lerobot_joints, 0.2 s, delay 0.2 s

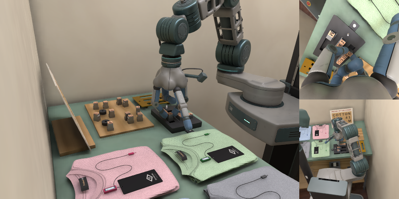R joints 68 -102 27 93 0 62 26, 457 75 46, -4 -2 -100, 99 15 -4, 13, tips 0 -16 157, 126 0 136, 0 16 157, 23 0 98. Torso joints 543. Base. Camera 650 702 353, -18 -91 -37, -98 19 2
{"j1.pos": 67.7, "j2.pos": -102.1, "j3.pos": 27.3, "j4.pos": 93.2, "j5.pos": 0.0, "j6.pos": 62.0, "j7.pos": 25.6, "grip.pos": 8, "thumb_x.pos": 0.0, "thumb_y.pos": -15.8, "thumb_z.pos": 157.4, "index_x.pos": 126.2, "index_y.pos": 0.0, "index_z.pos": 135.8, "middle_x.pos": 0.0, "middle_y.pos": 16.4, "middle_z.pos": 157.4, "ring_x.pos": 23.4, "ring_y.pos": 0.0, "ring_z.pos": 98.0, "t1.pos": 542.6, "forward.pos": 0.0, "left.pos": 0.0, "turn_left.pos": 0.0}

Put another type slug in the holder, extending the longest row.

{"j1.pos": 66.7, "j2.pos": -103.4, "j3.pos": 27.5, "j4.pos": 94.0, "j5.pos": 4.8, "j6.pos": 61.6, "j7.pos": 23.8, "grip.pos": 7, "thumb_x.pos": 0.0, "thumb_y.pos": -16.5, "thumb_z.pos": 158.1, "index_x.pos": 126.3, "index_y.pos": 0.0, "index_z.pos": 135.7, "middle_x.pos": 0.0, "middle_y.pos": 13.1, "middle_z.pos": 157.4, "ring_x.pos": 23.3, "ring_y.pos": 0.0, "ring_z.pos": 97.9, "t1.pos": 542.6, "forward.pos": 0.0, "left.pos": 0.0, "turn_left.pos": 0.0}
